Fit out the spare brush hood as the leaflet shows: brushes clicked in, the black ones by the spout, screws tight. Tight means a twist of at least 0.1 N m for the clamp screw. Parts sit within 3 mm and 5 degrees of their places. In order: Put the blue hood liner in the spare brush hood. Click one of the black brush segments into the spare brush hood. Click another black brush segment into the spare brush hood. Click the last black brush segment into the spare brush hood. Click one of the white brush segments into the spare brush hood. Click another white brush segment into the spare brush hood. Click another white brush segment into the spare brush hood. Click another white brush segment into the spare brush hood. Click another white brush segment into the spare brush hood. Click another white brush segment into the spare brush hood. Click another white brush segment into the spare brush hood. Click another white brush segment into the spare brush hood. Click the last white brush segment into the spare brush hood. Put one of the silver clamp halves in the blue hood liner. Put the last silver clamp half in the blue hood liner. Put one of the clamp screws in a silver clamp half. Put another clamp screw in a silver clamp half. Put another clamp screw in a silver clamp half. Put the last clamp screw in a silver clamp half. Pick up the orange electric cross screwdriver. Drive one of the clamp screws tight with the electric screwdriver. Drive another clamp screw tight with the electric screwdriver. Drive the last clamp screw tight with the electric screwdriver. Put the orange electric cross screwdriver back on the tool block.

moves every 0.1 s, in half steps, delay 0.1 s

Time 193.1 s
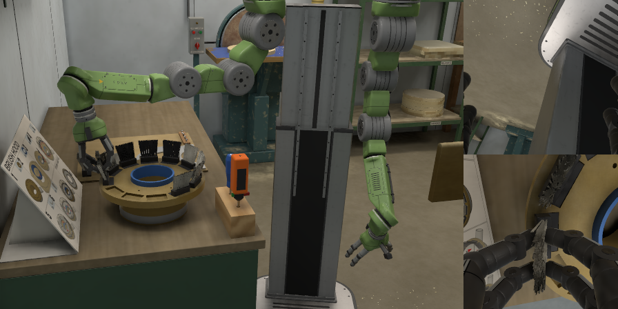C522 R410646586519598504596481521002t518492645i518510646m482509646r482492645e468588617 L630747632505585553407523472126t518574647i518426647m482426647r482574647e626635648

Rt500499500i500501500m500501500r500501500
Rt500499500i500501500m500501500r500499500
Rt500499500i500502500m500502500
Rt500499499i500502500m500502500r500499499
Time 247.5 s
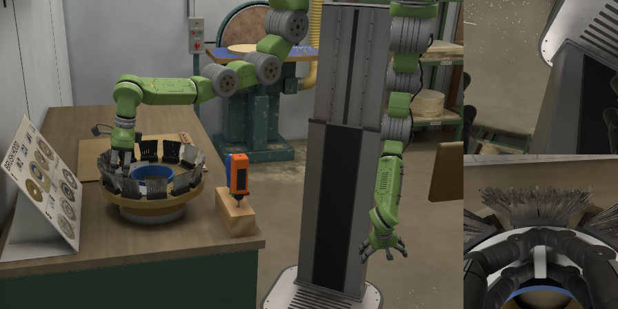C522 R421653589482598495478501597000t519495645i518504646m482510645r482489645e495593637 L642747630523585548403523506126t518574647i518426647m482426647r482574647e644635648

Rt500485501i500517501m500511501r500491501
Rt500487502m500512502r500489502
Ri500515502m500512502r500489502
Rt500497501i500506501m500509502r500491502
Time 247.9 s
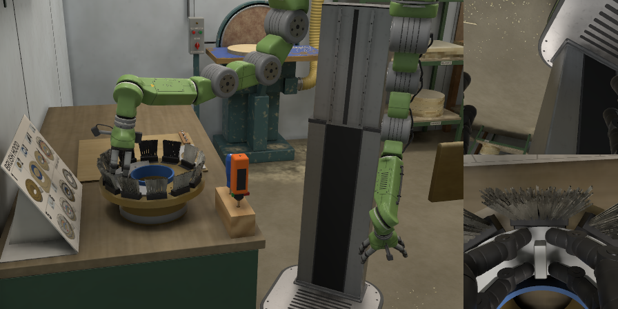C522 R421653589482598495478501597018t519482646i518516646m482517645r482483646e495594637 L642747630523585548403523506126t518574647i518426647m482426647r482574647e644635648

Rm500507501
Rm500505501
Ri500499500
R503502501m500502501
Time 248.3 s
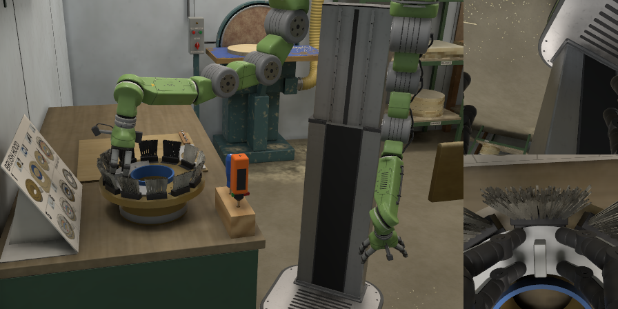C522 R421653589482598495478501597026t519479647i518521647m482524646r482477647e495594637 L642747630523585548403523506126t518574647i518426647m482426647r482574647e644635648

Rr500498500
Rm500501501r500499500
R503500501m500500501
R503494501r500501500
R503480501m500499501r500502500
R503462501m500498500r500503500
R503446507m500497499
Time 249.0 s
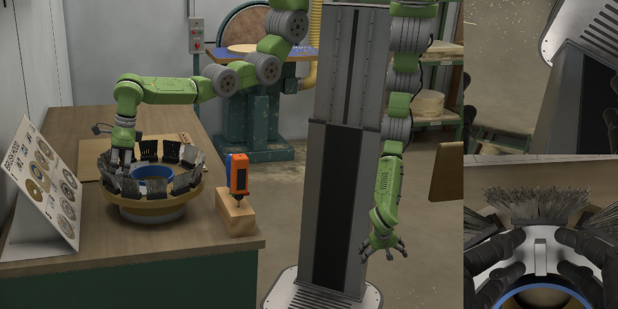C522 R421652589482598495478501597026t519479647i518521647m482524647r482477647e496593637 L642747630523585548403523506126t518574647i518426647m482426647r482574647e644635648

R507436516
R513436534501500497500
R518444555
R525460581502500495500
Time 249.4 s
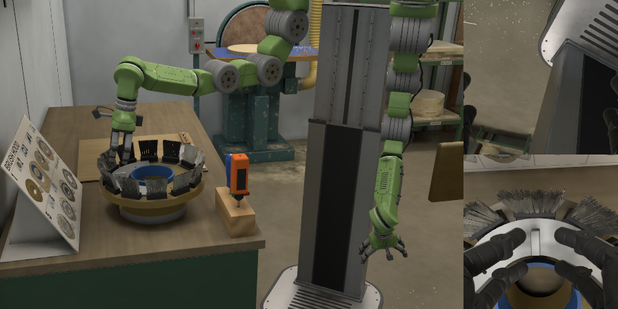C522 R422639592482598495478501597026t519479647i518521647m482521647r482479647e496590639 L642747630523585548403523506126t518574647i518426647m482426647r482574647e644635648

R530476602503500492500
R534490616503498492500
R538498623503498492500
R538504625505500491500e541506563 Le499502498
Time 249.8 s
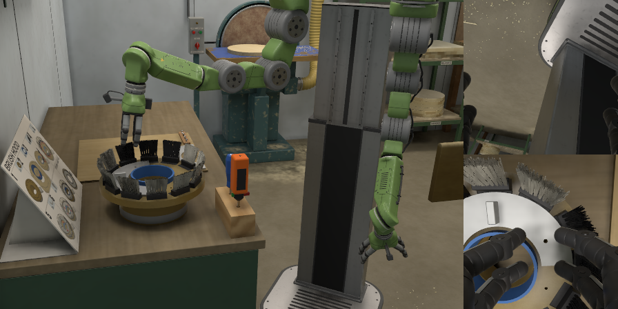C522 R428634612485599495477501597026t519479647i518521647m482521646r482479647e503593651 L642747630523585548403523506126t518574647i518426647m482426647r482574647e644635648

R538508623505500491500
R536518620505500491500
R535530618503500492500
R536542615503500492500
